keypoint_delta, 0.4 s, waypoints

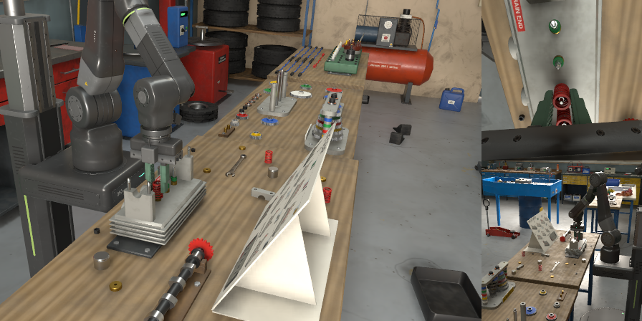R -172 482 943, 0 100 1, 96 0 -28, 23. Base. Camera 1400, 2 40 92, 100 -5 0

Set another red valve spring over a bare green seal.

R500509500523500494478500507 B500500500
